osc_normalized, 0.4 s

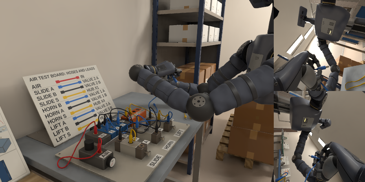R 475 -110 1035, -7 99 -10, -68 2 73, 15, tips 17 26 106, 17 68 107, 6 43 74, -10 41 66, -21 39 60. L 451 -46 1060, -36 -76 -54, 76 9 -64, 0, tips 17 -35 107, 19 -55 108, 6 -45 63, -10 -43 56, -22 -42 51. Base. Camera 448 938 1251, 18 -95 -25, -98 -19 0

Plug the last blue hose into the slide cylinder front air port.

[0.037, -0.072, -0.051, -0.261, 0.243, -0.281, 0.70, 0.000, 0.000, 0.000, 0.000, 0.000, 0.000, 0.000, 0.000, 0.000, 0.000, 0.000, 0.000, 0.000, 0.000, 0.000, 0.000, 0.000, 0.000, 0.000, 0.000, 0.000, 1.00, 0.007, -0.013, -0.012, 0.004, 0.013, -0.007, 0.000, 0.000, 0.000, 0.000, 0.000, 0.000, 0.000, 0.000, 0.000, 0.000, 0.000, 0.000]
